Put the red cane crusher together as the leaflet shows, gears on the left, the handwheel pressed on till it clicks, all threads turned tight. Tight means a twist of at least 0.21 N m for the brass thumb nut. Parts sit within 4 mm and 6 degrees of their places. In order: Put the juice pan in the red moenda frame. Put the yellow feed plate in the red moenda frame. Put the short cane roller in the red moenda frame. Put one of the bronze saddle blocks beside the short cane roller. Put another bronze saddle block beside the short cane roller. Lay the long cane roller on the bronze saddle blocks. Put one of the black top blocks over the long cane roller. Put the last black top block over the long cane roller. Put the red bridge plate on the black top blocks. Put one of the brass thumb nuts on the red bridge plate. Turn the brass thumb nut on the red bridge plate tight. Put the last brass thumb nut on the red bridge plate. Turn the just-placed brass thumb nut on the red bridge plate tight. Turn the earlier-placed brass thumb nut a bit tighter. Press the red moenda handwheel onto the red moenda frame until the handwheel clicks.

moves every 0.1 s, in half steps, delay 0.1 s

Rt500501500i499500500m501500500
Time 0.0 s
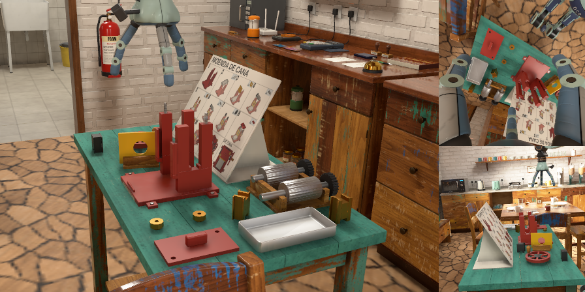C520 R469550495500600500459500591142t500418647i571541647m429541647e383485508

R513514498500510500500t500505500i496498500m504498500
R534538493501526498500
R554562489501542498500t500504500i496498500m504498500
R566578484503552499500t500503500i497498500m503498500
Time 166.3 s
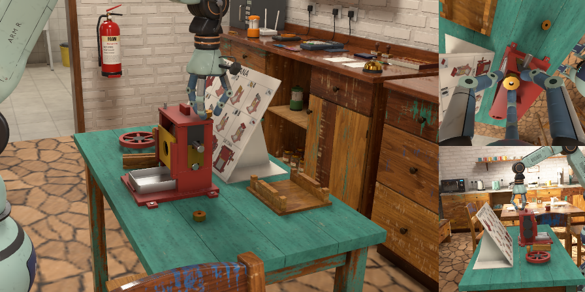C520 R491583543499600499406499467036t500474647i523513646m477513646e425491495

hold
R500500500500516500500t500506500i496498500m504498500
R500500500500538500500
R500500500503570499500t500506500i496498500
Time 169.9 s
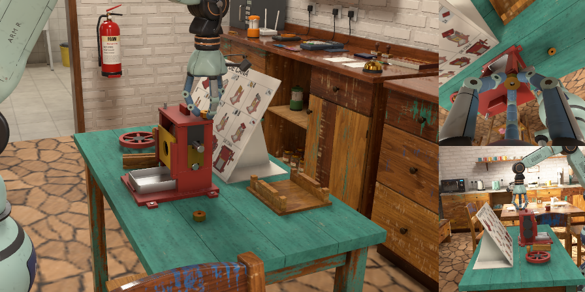C520 R492583543500600500442500419024t500480647i517509646m482510647e425491495

R498500499500400500500t500496500i504501500m497503500
R501500498498390499500t500496500i504501500m497503500
R500500500498388499500m498501500
R500500500498386499500t500498500i502501500
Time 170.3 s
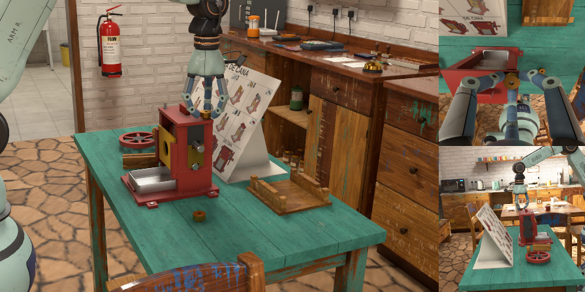C520 R492583543500600500504500400031t500476647i521511647m479513647e425491495

R498500499498386499500i501501500m499500500
R498500499500390500500i500501500
R500500500500388500500i500501500
R502498501500388500500
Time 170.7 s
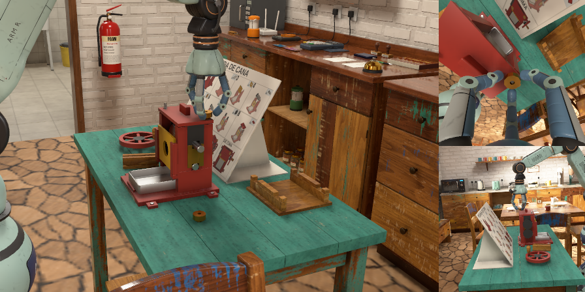C520 R491583543501600500579499439035t500474647i523512647m478513647e424491495

R500498500500388500500
R500500500500388500500
R500500500500388500500
R500500500498388499500
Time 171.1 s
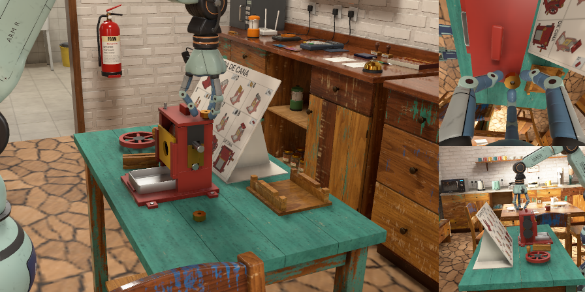C520 R491583543501600501596499530035t500474647i522513647m477513647e424491495

R500500500498388499500
R500500500500388500500
R500500500500388500500
R500500500500386500500
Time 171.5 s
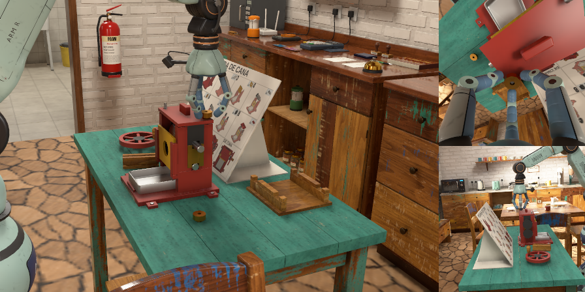C520 R491583543501600501541499591035t500474647i522513647m477513647e424491495

R500500500500386500500
R502500501498388499500
R500500500498390499500
R500500500500388500500
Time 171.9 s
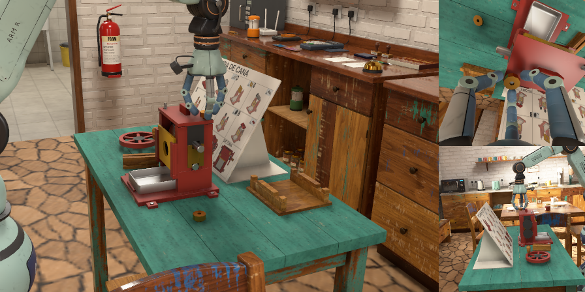C520 R491583543500600501467499594035t500474647i522513647m477513647e425491495

R500500500500386500500
R500500500500388500500
R500502500500390500500
R500502500500388500500
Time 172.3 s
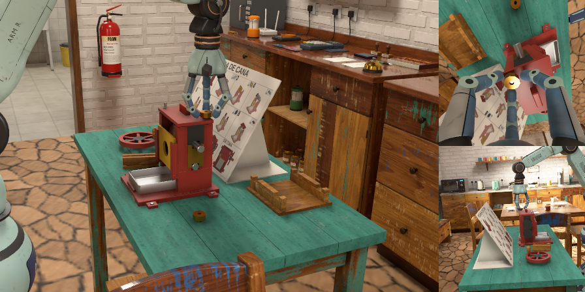C520 R491583543499600501407499537035t500474647i522513647m477513647e425491495

R500500500500394500500
R500500500500434500500
R500500500500476500500
hold
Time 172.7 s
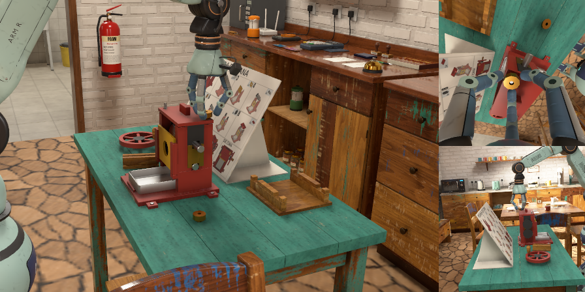C520 R491583543499600500406499467035t500474647i522513647m477513647e425491496

hold
R500500500501518498500t500506500i495497500m505497500
R500500500499540497500
R498500499498570499500t500506500i495497500m505497500
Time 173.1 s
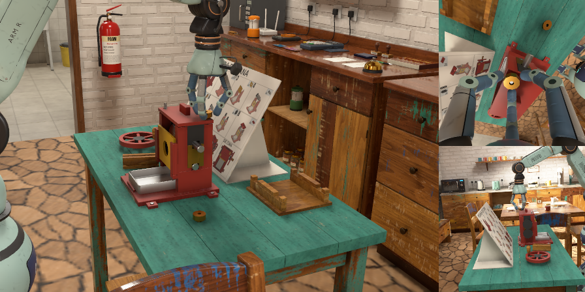C520 R492583543499600500403500476030t500478647i520511647m480512647e425491495

R500500500500598500500t500501500i494497500m505497500
R500500500500610500500t500503499i498499499m502499499
R500500500500612500500t500506498i493498497m506496497
R499500502500612500500t500509496i489496494m510493494
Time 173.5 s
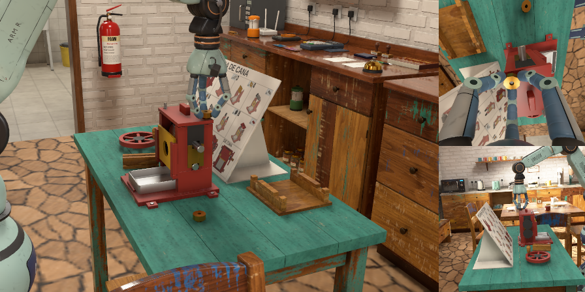C520 R491583543500600500412500547025t500479647i519509648m482511648e425491495

R500500500500614500500t500510495i486495493m512491493
R500500500500614500500t500509496
R502498501500612500500i487496494m511491494
R502498501500612500500
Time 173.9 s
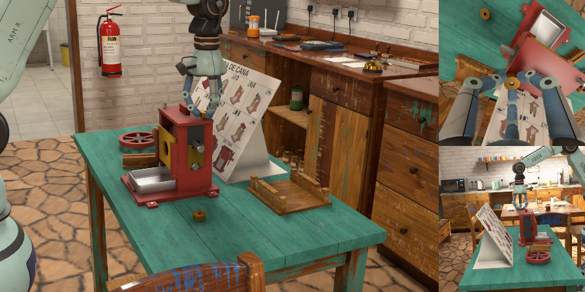C520 R491583543500600500477500597023t500481646i518508647m483511647e425491495

R502500501500614500500
R502498501500614500500
R502498501500612500500
R501500498500612500500i486497494
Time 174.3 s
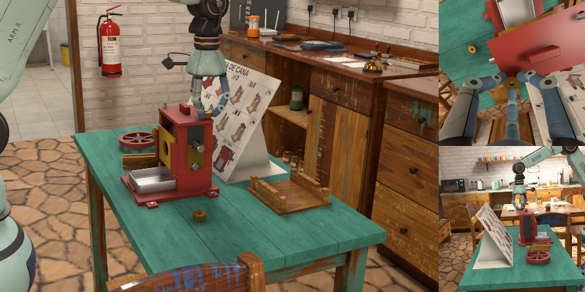C520 R491583543499600500550500586023t500481647i518509647m483511647e425491496

R501498498500612500500
R501498498500612500500
R501498498500612500500
R501498498500614500500
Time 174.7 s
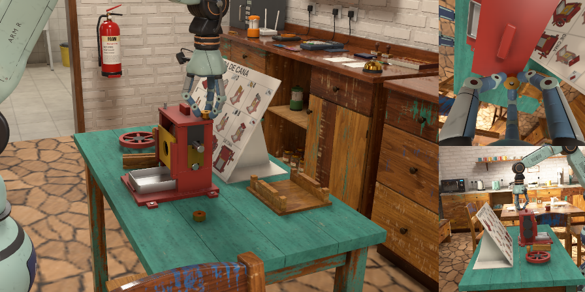C520 R491583543499600500600501508023t500481647i517509647m483511647e425491496

R501498498500614500500
R499498497500614500500
R499498497500614500500
R499498497500614500500
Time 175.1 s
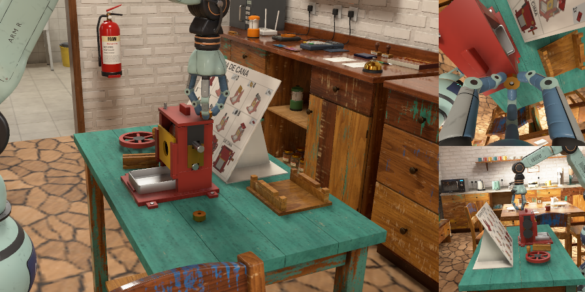C520 R492583543499600500571501430023t500481647i517509647m483511647e425491495

R499498497500614500500
R499498497500614500500
R498498499500614500500
R498498499500612500500
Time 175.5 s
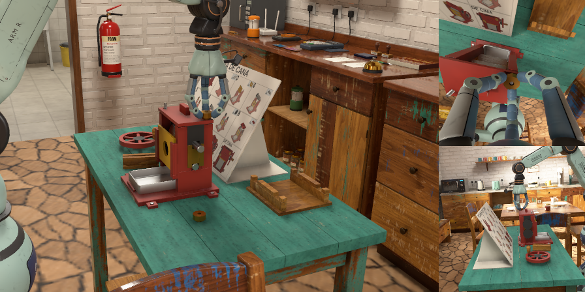C520 R492583543500600501493500400023t500481647i517509647m482511647e425491495

R498498499500604500500i486498494
R498498499500566500500
R498498499500524500500
hold
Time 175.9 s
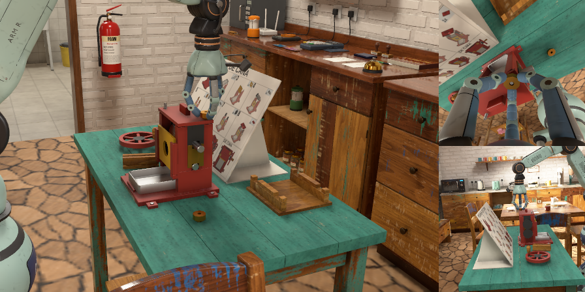C520 R492583543500600500437500422023t500481647i517510647m482510647e425491495

hold
R496474499500492500500t500506498i490498496m509494496
R496450492500480500500t500502499i496499499m503498499
R498452476500460500500t500499500i502499500m499501500
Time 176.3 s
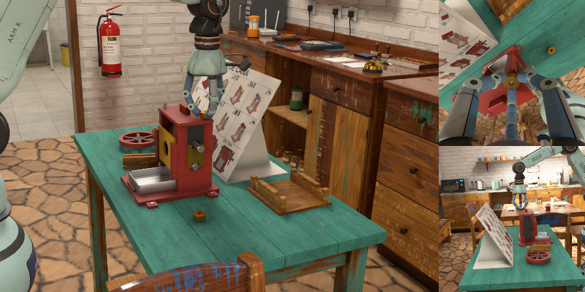C520 R492581543500600500438500421023t500481647i515511646m482510647e424491495

R499472460498442499500t500489501i513504502m489507502
R499492447498434499500t500490501
R496506442500432500500
R497518440500430500500m498501500
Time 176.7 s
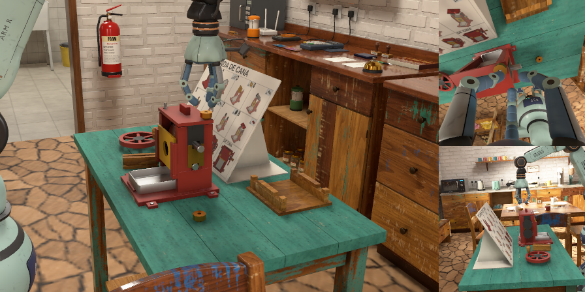C520 R491575533500600500479500402035t500474647i522512646m478513647e419487489

R498528442498430499500
R498534449498430499500
R498540455498430499500
R497546459500430500500
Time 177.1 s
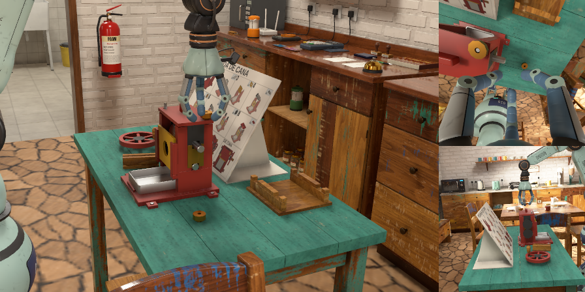C520 R490581521500600500532500405038t500473647i524513646m477513647e417486486

R498550463500432500500
R498554468498430499500
R499554472498430499500
R498556474500430500500
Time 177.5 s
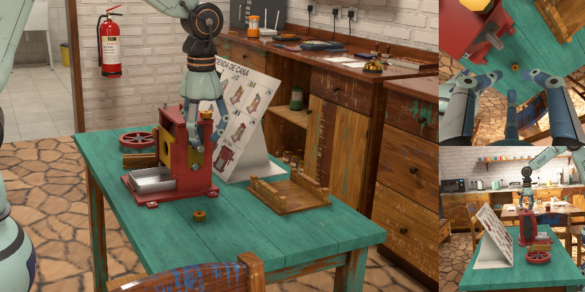C520 R490591514500600500571500430038t500473647i524513646m477513647e419486486

R500556475500430500500
R499558477498430499500
R499556478498432499500
R498556480500434500500
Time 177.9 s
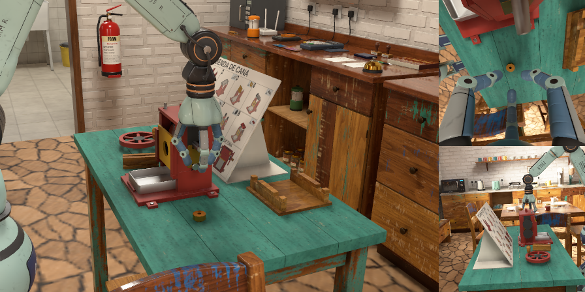C520 R490604509500600500597500476038t500473647i524513646m477513647e424489486

R498554480500436500500
R499548485500444500500
R499540489500452500500
R500530494501464498500
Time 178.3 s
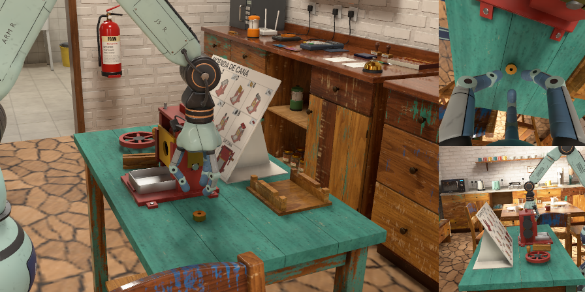C520 R489617504499600500596500527038t500473647i524513646m477513647e431493487

R499522496501474498500
R499512497500486500500
hold
hold
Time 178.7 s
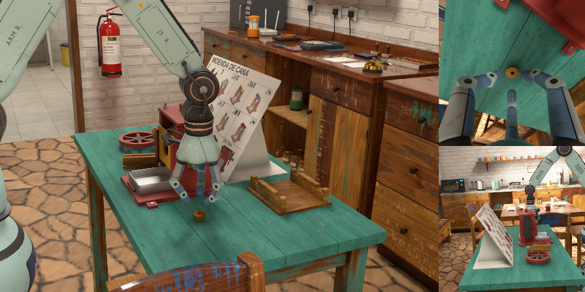C520 R489621504500600501590500543038t500473647i524513646m477513647e433494488

hold
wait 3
R502514501
R502526501498500499500
R502530501
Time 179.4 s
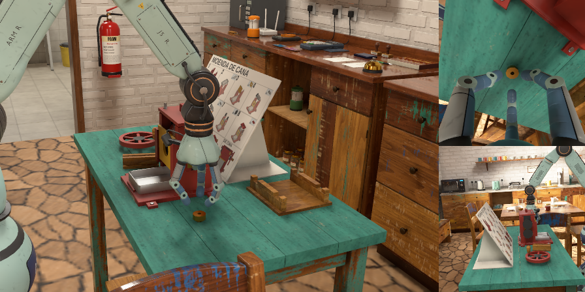C520 R490623504500600501590500543038t500473647i524513646m477513647e435495488

R502528501
R502526501
R502522501
R502518501
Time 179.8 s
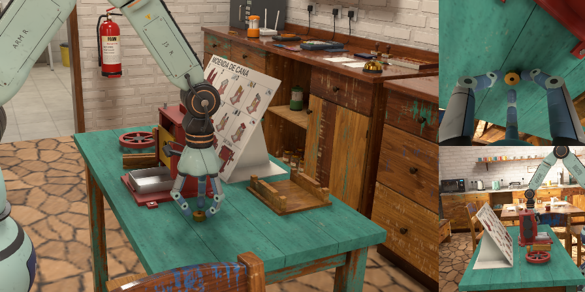C520 R490629504500600500590500543038t500473647i524513646m477513647e439498489

R500514500500502500500
R500508500
hold
hold
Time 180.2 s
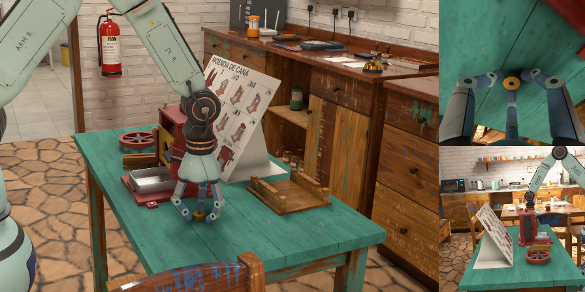C520 R490631504500600500591500542038t500473647i524513646m477513647e440499490

Rt500506500i496498500m504497500
hold
Rt500506500i496498500m505498500
Rt500506500i496498500m505498500
Rt500506500i496498500m505498500
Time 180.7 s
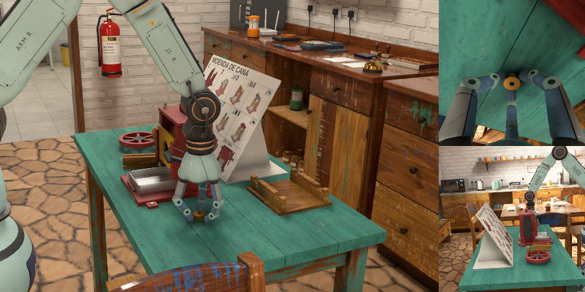C520 R490631504500600500591500542027t500479647i520511647m481511647e440499490

Rt500501500i498499500m500499500
Rt500505497i495497497m506496497
Rt500509495i489494494m511493494
Rt500510495i488493494m513493493
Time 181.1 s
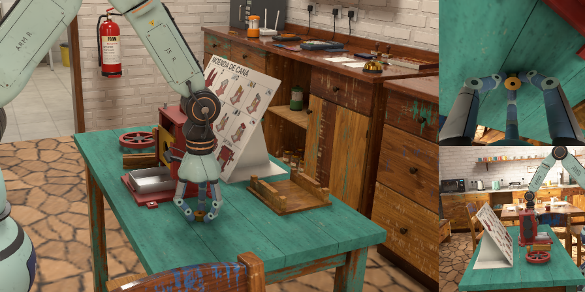C520 R490631504500600500591500542024t500482647i518511646m482510647e440499490

Rt500508497i491494496m510494495
Rt500507497m510495496
hold
hold
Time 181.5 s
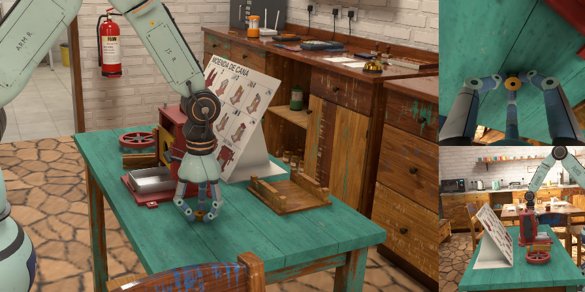C520 R490631504500600500591500542023t500482646i518510646m483510646e440499490

hold
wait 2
R499472502500496500500
R499444502500488500500
R496436507500466500500
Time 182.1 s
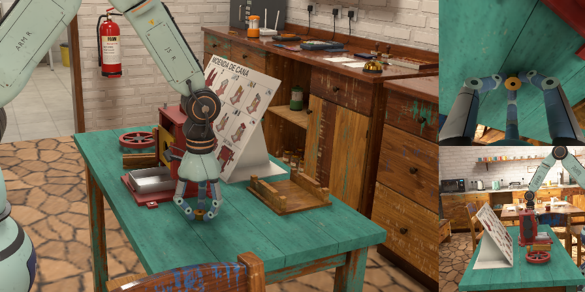C520 R490627504500600500590500544023t500482646i518510646m483510646e436496489

R494438513500446500500
R494440519500436500500t500508497i489494495m511494495
R492442523500434500500t500510496i487493494m512493494
R489442526500432500500t500511495i486492493m513493493
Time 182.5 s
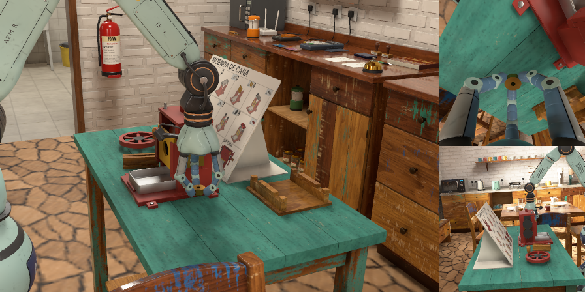C520 R489614507501600500564499577023t500482647i518510646m483510646e427490487

R489442528500432500500
R488442530500432500500
R488444530500432500500
R488442530500432500500
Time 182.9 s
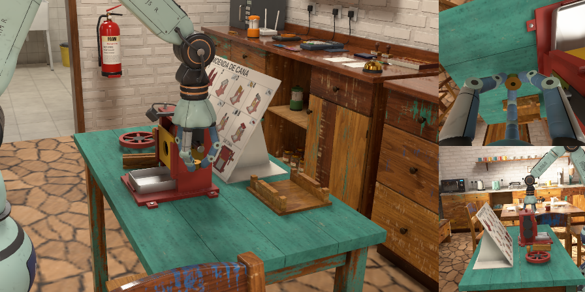C520 R486602513501600500524499597023t500482646i518510646m483510646e421487486

R488446530499434502500
R487446532499432502500
R487444533500432500500
R486448535500434500500
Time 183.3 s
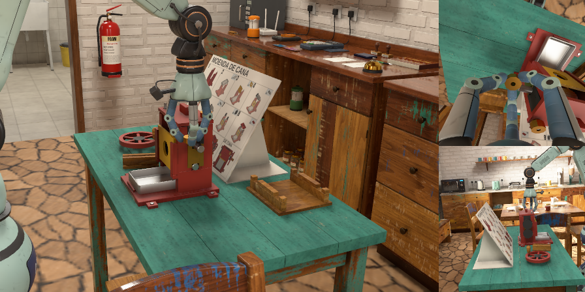C520 R483588520500600501466500594023t500482646i518510646m484510646e414484485

R483452539500432500500
R481460544502432501500
R480464548502432501500
R478472552499432502500
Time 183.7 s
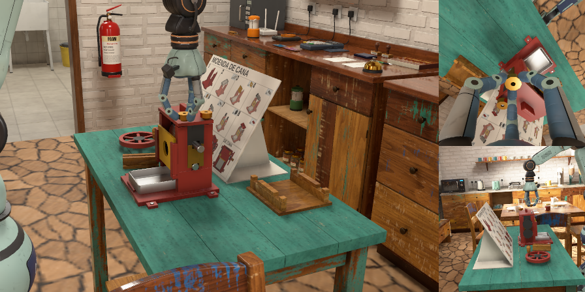C520 R479578529500600501424499564023t500482646i518510646m484510646e411484485

R477478556500434500500
R475486561500432500500
R473494561500432500500
R476498559502432501500
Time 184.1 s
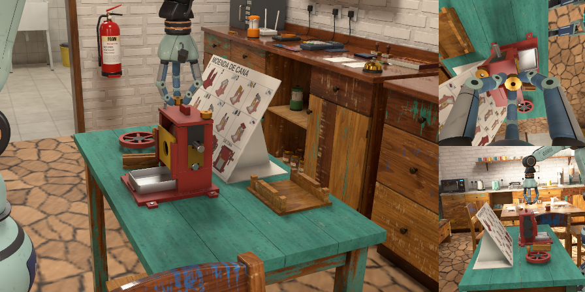C520 R475574540500600500403500525023t500482646i518510646m484510646e411484487

R476500557502434501500
R478502554500440500500
R477504549500446500500
R482506542502452501500
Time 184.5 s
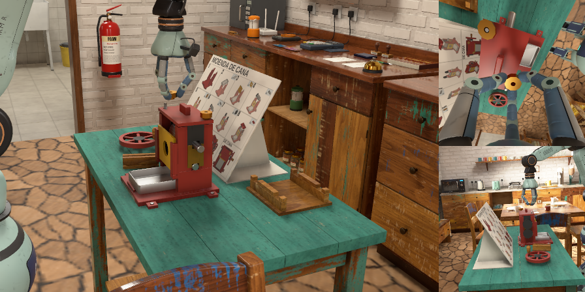C520 R469574554500600500405500470023t500482646i518510646m484510646e414486493

R483508537502458501500
R488508530502464501500
R490510522500470500500
R495512515500478500500
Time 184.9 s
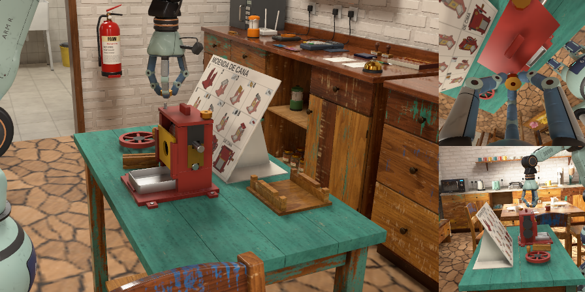C520 R465576562499600501418500442023t500482646i518510646m484510646e415487496

R496510511500484500500
R496506505502492501500
Rt500510496i485492493
R501500498500500500500
